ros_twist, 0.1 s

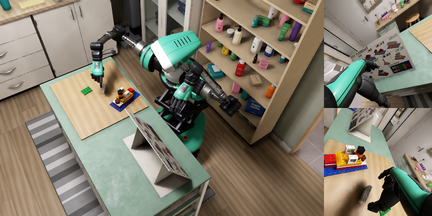R 487 -294 112, 0 -1 -100, 74 67 0, 53, tips 15 0 124, 15 93 126, 7 44 74, -10 40 66, -22 39 60. L 420 275 275, 1 1 -100, -100 0 -1, 96, tips 15 12 123, 21 -106 124, 4 -106 125, -13 -107 122, -28 -104 102. Base. Camera 1204 820 1412, -48 -41 -78, -66 75 1

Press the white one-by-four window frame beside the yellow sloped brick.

right_twist: {linear: {x: -0.001, y: -0.005, z: -0.098}, angular: {x: 0.00, y: 0.00, z: 0.00}}
right_gripper: {position: 0.053}
right_thumb: {thumb_x: 0.000, thumb_y: 0.000, thumb_z: 0.000}
right_index: {index_x: 0.000, index_y: 0.000, index_z: 0.000}
right_middle: {middle_x: 0.000, middle_y: 0.000, middle_z: 0.000}
right_ring: {ring_x: 0.000, ring_y: 0.000, ring_z: 0.000}
right_little: {little_x: 0.000, little_y: 0.000, little_z: 0.000}
left_twist: {linear: {x: 0.000, y: 0.000, z: 0.000}, angular: {x: 0.00, y: 0.00, z: 0.00}}
left_gripper: {position: 0.096}
left_thumb: {thumb_x: 0.000, thumb_y: 0.000, thumb_z: 0.000}
left_index: {index_x: 0.000, index_y: 0.000, index_z: 0.000}
left_middle: {middle_x: 0.000, middle_y: 0.000, middle_z: 0.000}
left_ring: {ring_x: 0.000, ring_y: 0.000, ring_z: 0.000}
left_little: {little_x: 0.000, little_y: 0.000, little_z: 0.000}
cmd_vel: {linear: {x: 0.000, y: 0.000}, angular: {z: 0.00}}
